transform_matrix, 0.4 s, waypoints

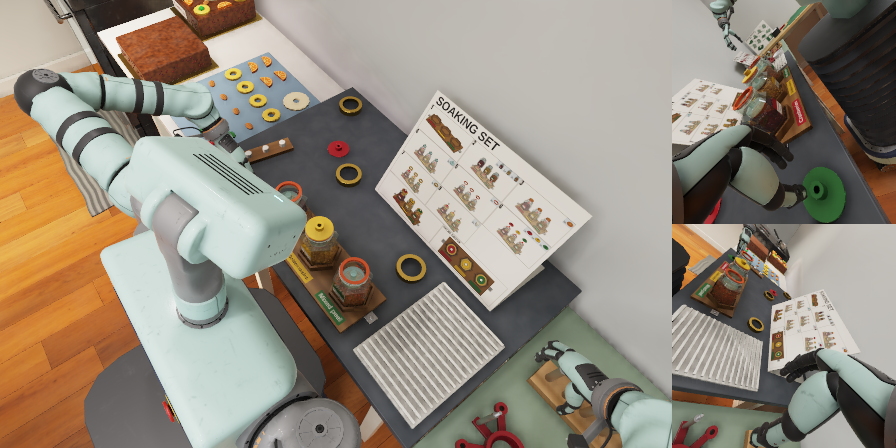R 442 -370 1053, 0 0 -100, 51 86 0, 67, tips 13 0 104, 20 79 106, 6 79 106. L 282 406 906, 0 -1 -100, -35 94 -1, 29, tips 13 -18 105, 20 -60 105, 6 -60 106. Base. Camera 65 -275 1745, 33 42 -84, 81 -59 2
right matrix: -0.858 0.514 0.001 0.442 0.514 0.858 -0.004 -0.370 -0.003 -0.003 -1.000 1.053; gripper: 0.067; thumb: 0.013 0.000 0.104; index: 0.020 0.079 0.106; middle: 0.006 0.079 0.106
left matrix: -0.938 -0.347 -0.001 0.282 -0.347 0.938 -0.008 0.406 0.004 -0.007 -1.000 0.906; gripper: 0.029; thumb: 0.013 -0.018 0.105; index: 0.020 -0.060 0.105; middle: 0.006 -0.060 0.106
base: 0.000 0.000 0.000

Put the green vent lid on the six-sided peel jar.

right middle: 0.006 0.080 0.105
left matrix: -0.935 -0.355 -0.004 0.278 -0.355 0.935 0.004 0.420 0.002 0.006 -1.000 0.884; gripper: 0.030
